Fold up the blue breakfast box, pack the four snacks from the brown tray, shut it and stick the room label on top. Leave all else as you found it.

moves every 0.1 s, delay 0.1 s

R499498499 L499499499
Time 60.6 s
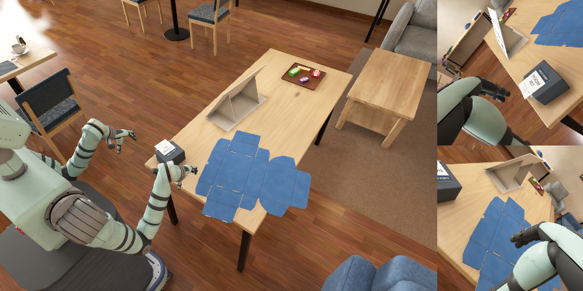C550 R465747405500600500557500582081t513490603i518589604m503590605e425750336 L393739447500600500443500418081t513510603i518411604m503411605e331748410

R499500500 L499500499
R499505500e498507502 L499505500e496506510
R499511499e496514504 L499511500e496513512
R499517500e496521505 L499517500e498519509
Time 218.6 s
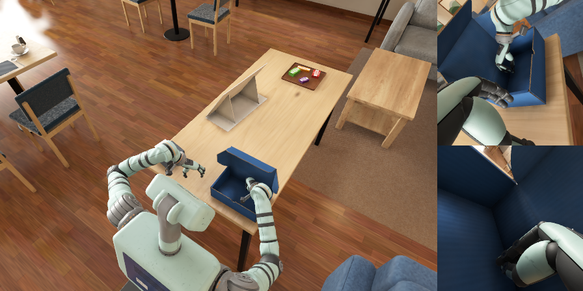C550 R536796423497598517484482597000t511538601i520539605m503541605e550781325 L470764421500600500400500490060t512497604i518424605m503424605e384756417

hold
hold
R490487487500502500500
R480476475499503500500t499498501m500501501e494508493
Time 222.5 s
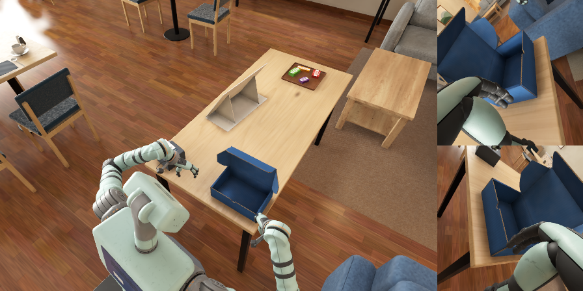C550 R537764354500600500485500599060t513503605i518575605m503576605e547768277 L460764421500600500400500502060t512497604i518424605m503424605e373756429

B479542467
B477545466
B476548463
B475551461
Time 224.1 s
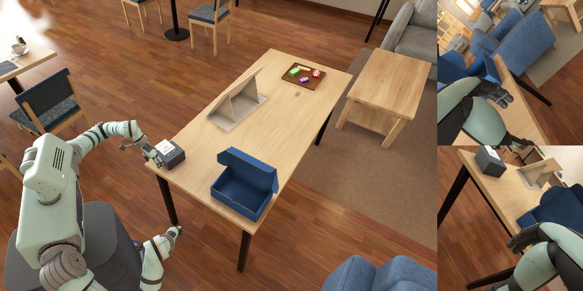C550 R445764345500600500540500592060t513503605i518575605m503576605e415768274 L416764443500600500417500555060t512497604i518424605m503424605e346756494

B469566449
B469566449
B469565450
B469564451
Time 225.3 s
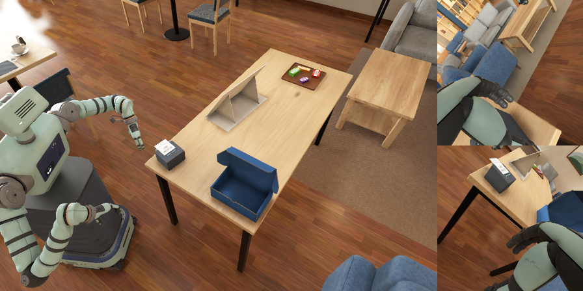C550 R378764374500600500575500566060t513503605i518575605m503576605e321768322 L393764475500600500448500585060t512497604i518424605m503424605e352756551

B477548463
B478545466
B479541468
B481538470
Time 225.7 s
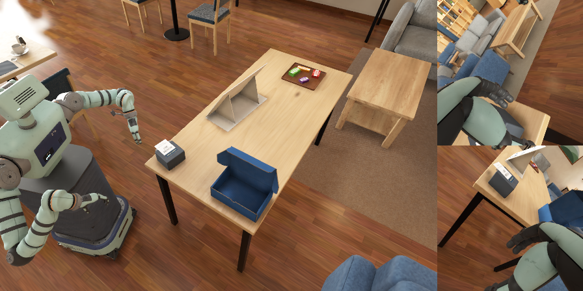C550 R364764385500600500582500557060t513503605i518575605m503576605e301768340 L390764484500600500458500591060t512497604i518424605m503424605e358756564

B482535473
B484532475
B486529478
B487525481
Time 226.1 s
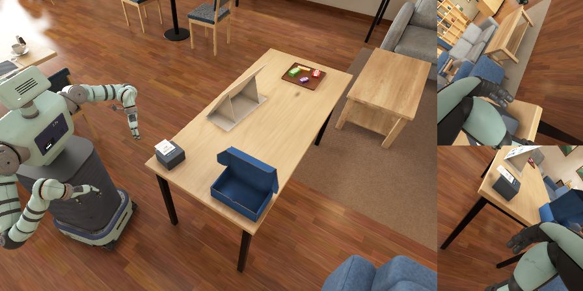C550 R355764393500600500586500551060t513503605i518575605m503576605e289768354 L388764490500600500464500593060t512497604i518424605m503424605e362756573

B489521483
B491518486
B493514489
B495510492
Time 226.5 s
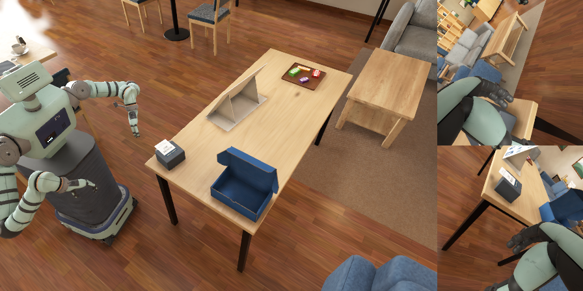C550 R350764400500600500588500547060t513503605i518575605m503576605e282768362 L388764494500600500469500595060t512497604i518424605m503424605e365756578

B497506495
hold
hold
hold
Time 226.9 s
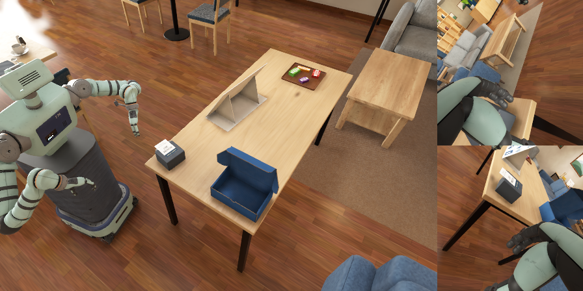C550 R349764401500600500589500546060t513503605i518575605m503576605e281768364 L388764495500600500470500595060t512497604i518424605m503424605e366756579

hold
hold
hold
B500502500
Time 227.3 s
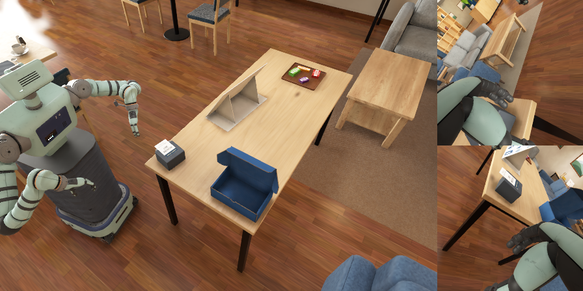C550 R349764401500600500589500546060t513503605i518575605m503576605e280768364 L388764495500600500470500595060t512497604i518424605m503424605e366756579

B501505499
B501508499
B501512499
B502516498
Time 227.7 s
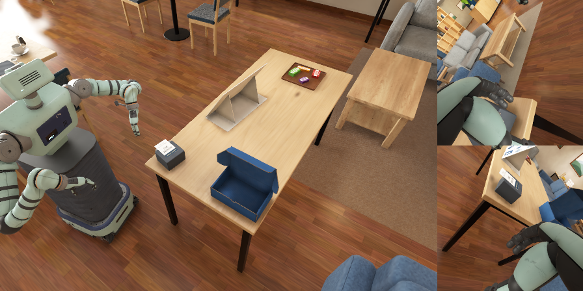C550 R350764403500600500589500546060t513503605i518575605m503576605e282768367 L389764497500600500470500595060t512497604i518424605m503424605e368756582

B503519497
B503523497
B503526497
B504529496
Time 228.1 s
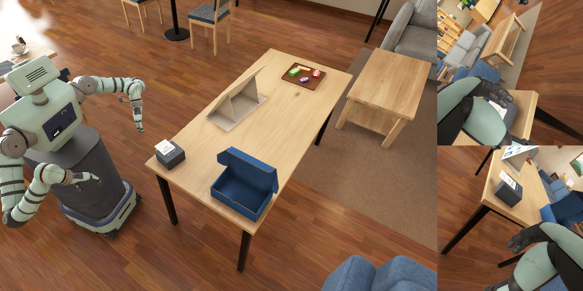C550 R354764411500600500589500545060t513503605i518575605m503576605e286768375 L394764505500600500471500596060t512497604i518424605m503424605e374756589

B504533496
B505537496
B505539495
B505542494
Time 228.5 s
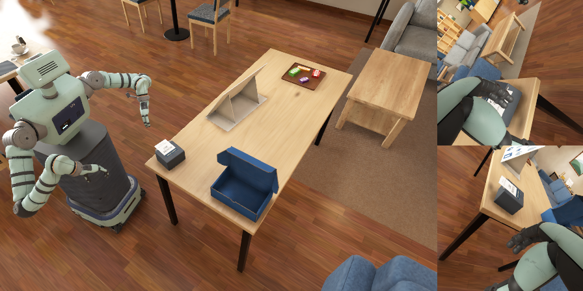C550 R361764424500600500590500544060t513503605i518575605m503576605e292768389 L403764517500600500472500596060t512497604i518424605m503424605e383756602

B506545494
B507548494
B507551494
B507554494
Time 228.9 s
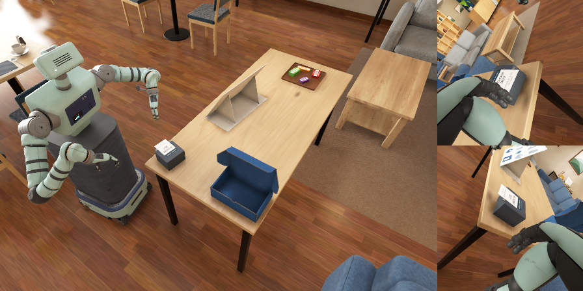C550 R371764441500600500591500542060t513503605i518575605m503576605e301768407 L414764533500600500474500597060t512497604i518424605m503424605e396756618

B507556493
B508558492
B508560492
B508562492
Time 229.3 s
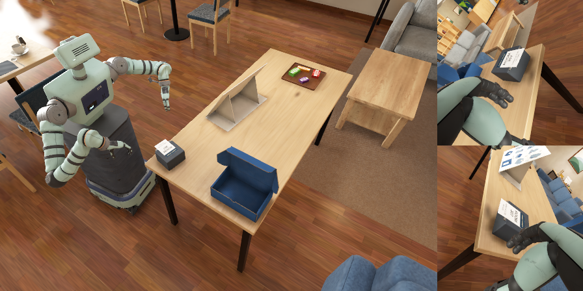C550 R381764459500600500592500540060t513503605i518575605m503576605e312768429 L426764550500600500476500597060t512497604i518424605m503424605e412756638

B508564492
B509566492
B509567492
B509569491
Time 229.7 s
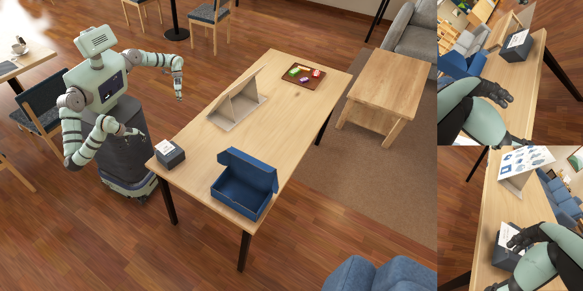C550 R395764481500600500593500538060t513503605i518575605m503576605e326768454 L442764571500600500479500598060t512497604i518424605m503424605e431756659

B509570491
B510571491
B510572491
B510572491
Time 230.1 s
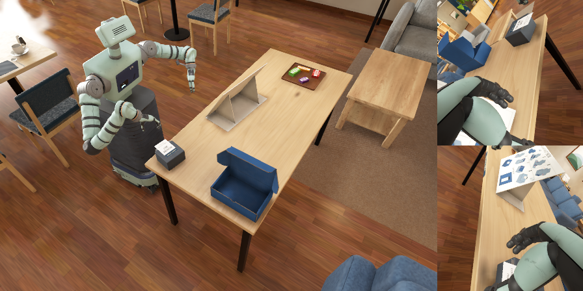C550 R413764508500600500594500535060t513503605i518575605m503576605e341768480 L463764597500600500482500598060t512497604i518424605m503424605e452756683

B510573491
B510574491
B509573491
B509573491
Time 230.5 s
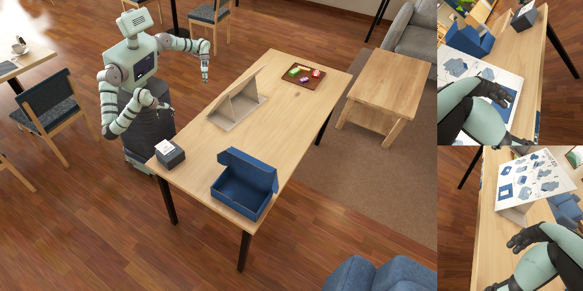C550 R431764533500600500595500532060t513503605i518575605m503576605e358768506 L483764620500600500485500599060t512497604i518424605m503424605e474756706

B510573491
B510573491
B510573491
B510572490
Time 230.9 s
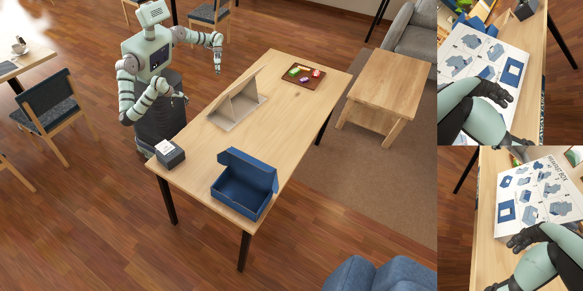C550 R449764556500600500596500529060t513503605i518575605m503576605e375768532 L504764642500600500487500599060t512497604i518424605m503424605e497756728

B509570491
B509570491
B509568491
B509566492
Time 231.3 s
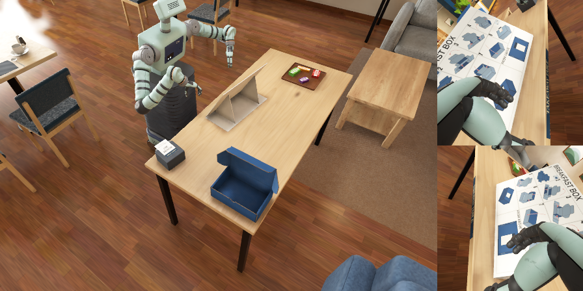C550 R464764576500600500596500527060t513503605i518575605m503576605e392768557 L521764660500600500490500599060t512497604i518424605m503424605e520756749

B509566492
B509564492
B508562492
B508559492
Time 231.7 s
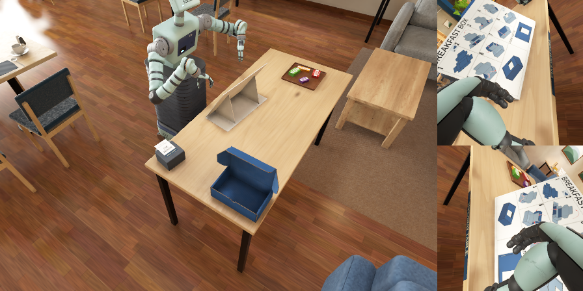C550 R481764596500600500597500525060t513503605i518575605m503576605e408768578 L541764679500600500492500600060t512497604i518424605m503424605e541756768

B508557493
B507555493
B507553493
B507550494
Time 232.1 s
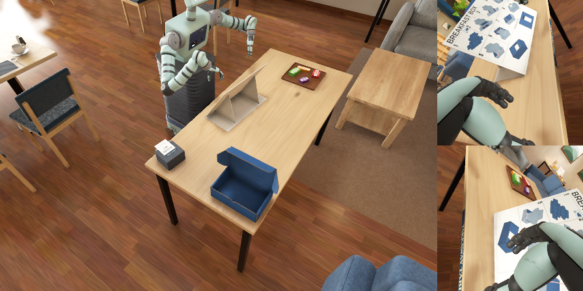C550 R496764614500600500597500522060t513503605i518575605m503576605e423768597 L558764695500600500495500600060t512497604i518424605m503424605e560756783

B506547494
B505544494
B505541495
B505538496
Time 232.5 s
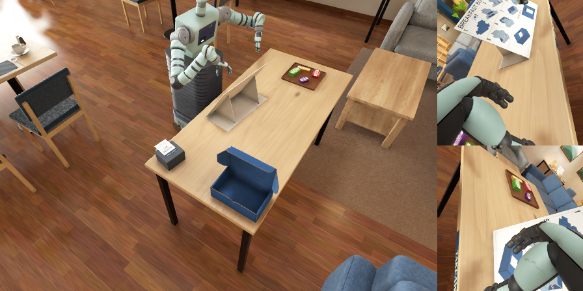C550 R510764629500600500598500520060t513503605i518575605m503576605e435768612 L573764709500600500497500600060t512497604i518424605m503424605e575756796

B505535496
B504532496
B504529496
B504526497
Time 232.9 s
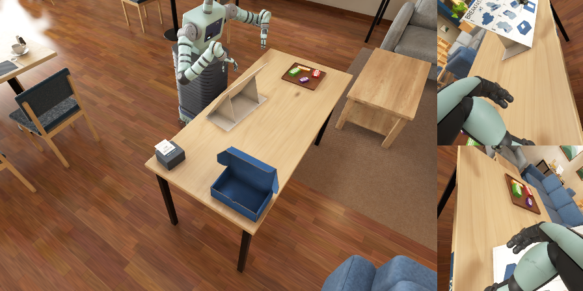C550 R520764639500600500598500519060t513503605i518575605m503576605e444768622 L584764718500600500498500600060t512497604i518424605m503424605e586756804

B503522497
B502518497
B502515498
B501511499
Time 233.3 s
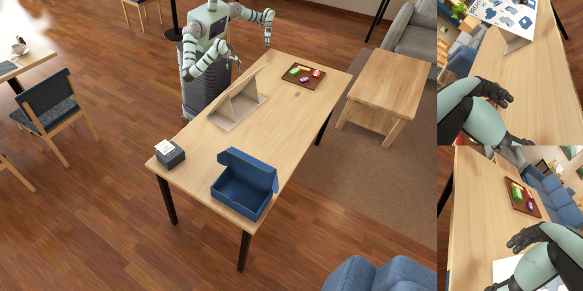C550 R525764644500600500598500518060t513503605i518575605m503576605e449768628 L590764723500600500499500600060t512497604i518424605m503424605e593756810

B501507499
B501504499
hold
hold
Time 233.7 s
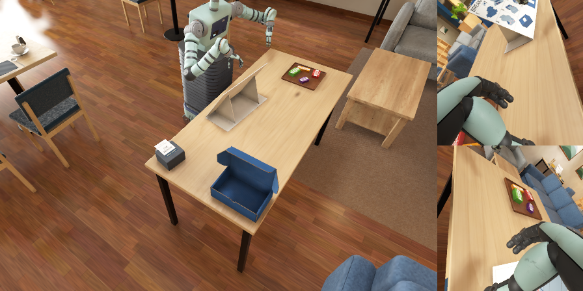C550 R527764646500600500598500518060t513503605i518575605m503576605e450768630 L591764724500600500499500600060t512497604i518424605m503424605e595756811

hold
hold
hold
L517502488500493500500t501502501i500498500m500498500
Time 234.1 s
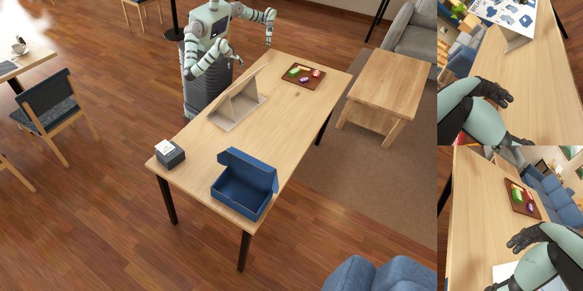C550 R526764645500600500598500518060t513503605i518575605m503576605e450768630 L591764724500600500499500600060t512497604i518424605m503424605e595756811

L535506475500486500500e506506475
L540507471500484500500m500499500e506508469
L540507471500484499500e505507468
L540507471499483499500e505506467
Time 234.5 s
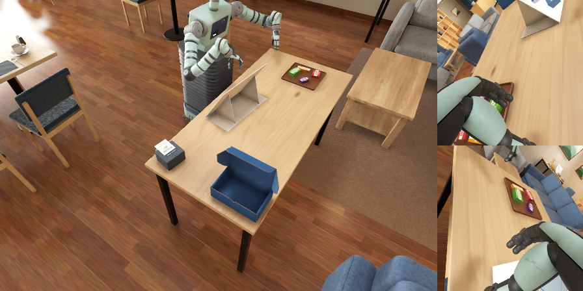C550 R526764645500600500598500518060t513503605i518575605m503576605e450768630 L610768710499600501474499596064t513499605i518422606m503422605e597758798

L540507471499483499500e503504467
L540507472500483498500e502503465
L540506471500483498500
L539507471499484498500
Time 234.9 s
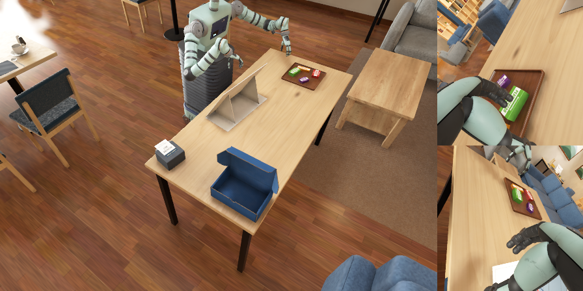C550 R526764645500600500598500518060t513503605i518575605m503576605e450768630 L628772697498600501450498587064t513499605i518422606m503422605e599758783

L540507471499484498500
L540507471499483498500
L537506474499484498500
L522503485500490498500
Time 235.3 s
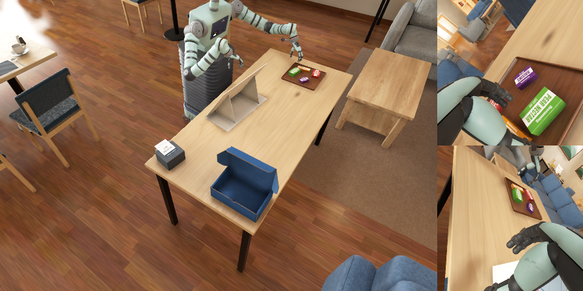C550 R526764645500600500598500518060t513503605i518575605m503576605e450768630 L643775686499600500433499574064t513499605i518422606m503422605e599754767

hold
hold
L499498501
L499500499
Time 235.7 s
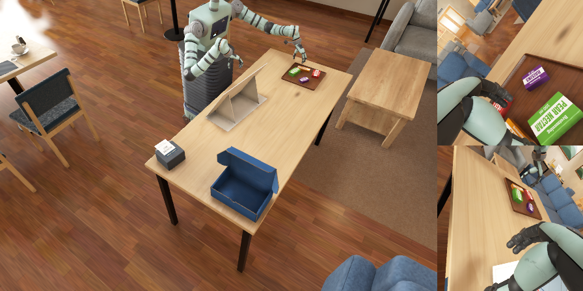C550 R526764645500600500598500518060t513503605i518575605m503576605e450768630 L645775684500600500431500572064t513499605i518422606m503422605e599754765

L497510493499501500500
L494521487
L492525486500501500500
L494525490
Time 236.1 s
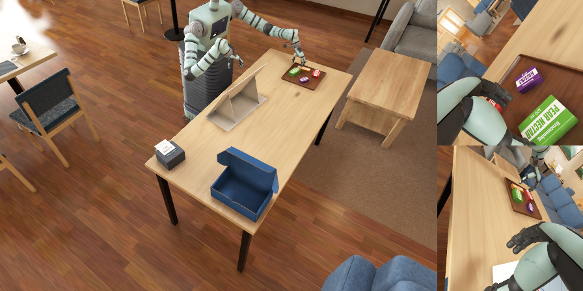C550 R526764645500600500598500518060t513503605i518575605m503576605e450768630 L643785679500600500432500573064t513499605i518422606m503422605e596757762

L497525495
L498524499t500499500i500502500m500503500
L499519501t500497500i500504500m500505500
L499512502i500504500m500505500
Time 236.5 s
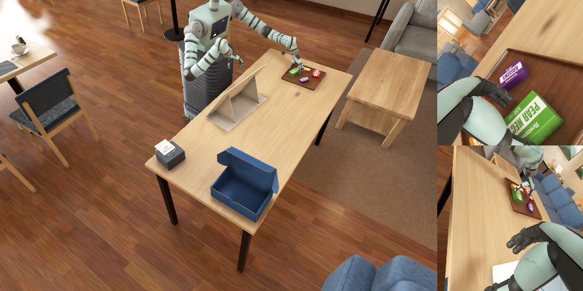C550 R526764645500600500598500518060t513503605i518575605m503576605e450768630 L642794678500600500432500573061t513498605i518424605m503425605e594760761

L499506502t500497500i500504500m500505500
Lt500497500i500504500m500505500
Lt500497500i500504500m500505500
Lt500497500i500504500m500505500
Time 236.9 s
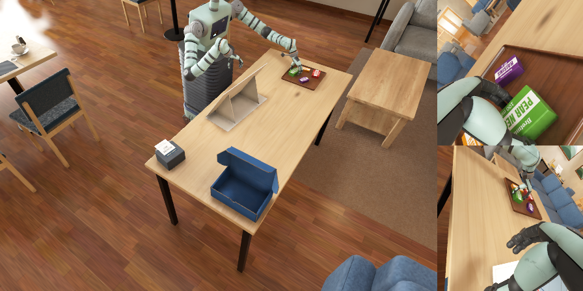C550 R526764645500600500598500518060t513503605i518575605m503576605e450768630 L642796678500600500432500573052t513495605i518429605m504431605e593761761

L499499501t500502500i500505500m500505500
Li500505500m500505500
Li500505500m500505500
Li500505500m500500499
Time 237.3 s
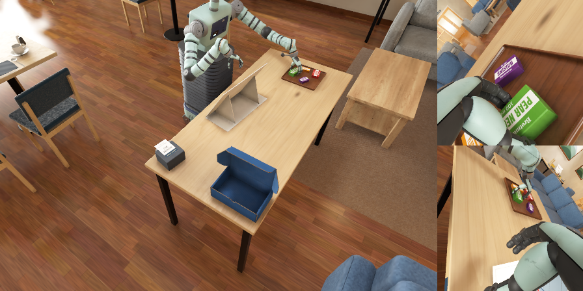C550 R526764645500600500598500518060t513503605i518575605m503576605e450768630 L642797678500600500432500573048t513496605i518435605m504437606e593761761

Lt500501500i500505500m500499500
Li500506500
Lt500498500i500502500m500501500
Lt500491500i500505499m500504499
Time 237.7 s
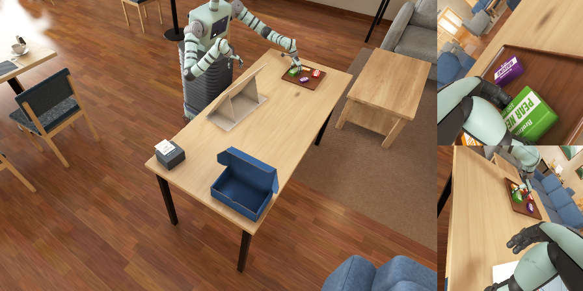C550 R526764645500600500598500518060t513503605i518575605m503576605e450768630 L642797678500600500432500573047t513497605i518439606m504436605e593761761

Lt501484500i500508498m500506499
L500498502t501483499i500510497m500505499
Lt501483499i500511497m500505499
Lm500505499
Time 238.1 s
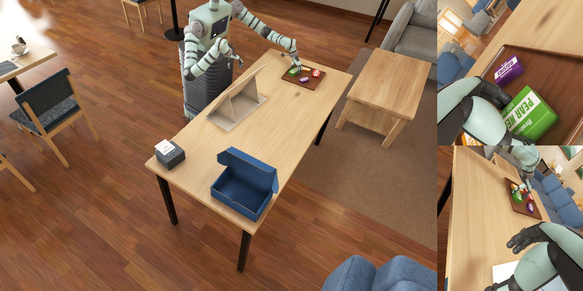C550 R526764645500600500598500518060t513503605i518575605m503576605e450768630 L643797678500600500432500573043t513495605i518439605m504439605e593761761

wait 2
L499483501
L497470503499501500500
L489466510500504500500
L480468519500507500500
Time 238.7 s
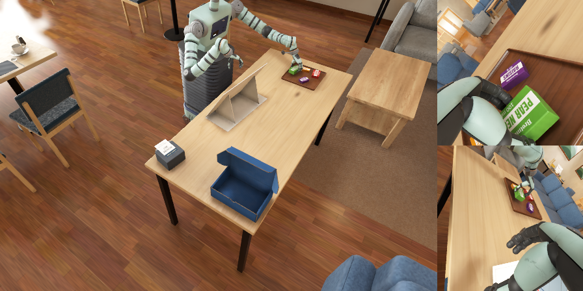C550 R526764645500600500598500518060t513503605i518575605m503576605e450768630 L641787680500600500434500575043t513495605i518439605m504439605e595759764

L474469524500509500500
L471471527500511500500
L468476529500513501500
L465482531501514501500
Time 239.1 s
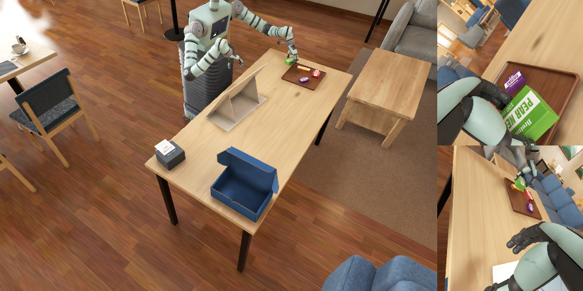C550 R526764645500600500598500518060t513503605i518575605m503576605e450768630 L628775691501600499447502585043t513495605i518440605m503439605e597761777

L464486532501515501500
L463488532501516502500
L463489532501516502500
L464489533501515501500e497497531
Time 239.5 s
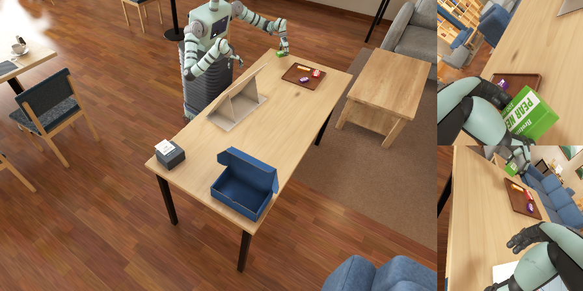C550 R526764645500600500598500518060t513503605i518575605m503576605e450768630 L612770705501600499468501595043t513495605i518440605m503439605e598760793

L464488533501515501500e496496530
L463488532501516501500e496494530
L463489532501516501500e495492529
L466489530501515502500e495492527
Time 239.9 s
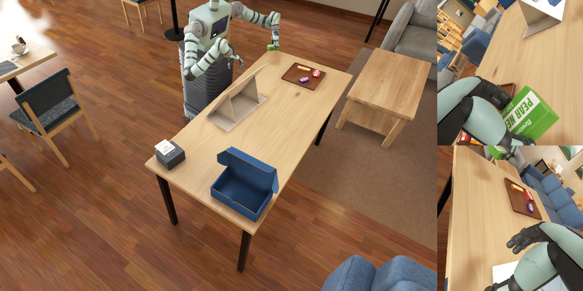C550 R526764645500600500598500518060t513503605i518575605m503576605e450768630 L599766718502600499488501599043t513495605i518440605m503439605e595758807

L478493518501509502500
L492497506
hold
hold
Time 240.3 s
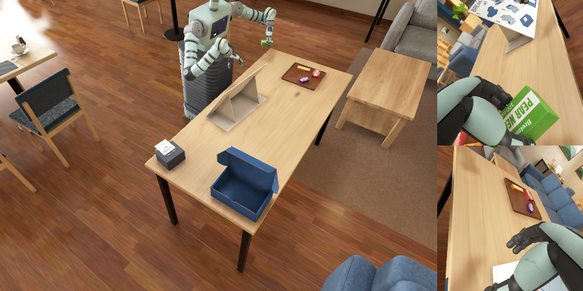C550 R526764645500600500598500518060t513503605i518575605m503576605e450768630 L591764724500600500499500600043t513495605i518440605m503439605e595756811

hold
hold
B500501502
B501502509
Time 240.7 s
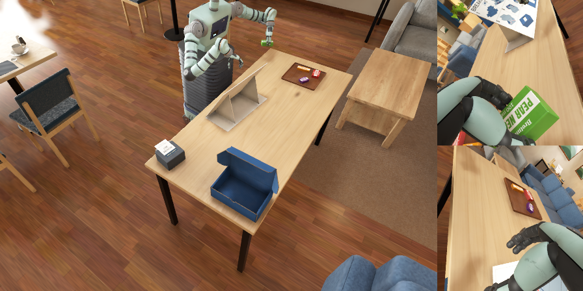C550 R526764646500600500598500518060t513503605i518575605m503576605e451768630 L591764724500600500499500600043t513495605i518440605m503439605e595756811

B503504518
B504507527
B504510536
B505512544
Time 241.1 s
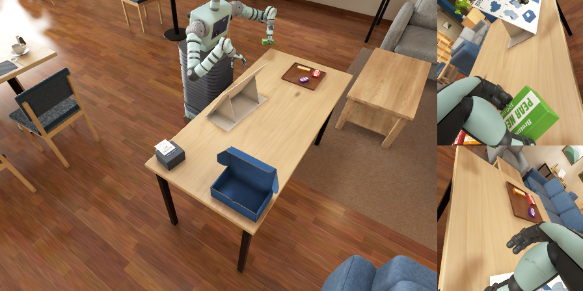C550 R538764651500600500597500526060t513503605i518575605m503576605e464768630 L596764735500600500490500600043t513495605i518440605m503439605e592756822

B506513552
B507515559
B508517565
B509518570
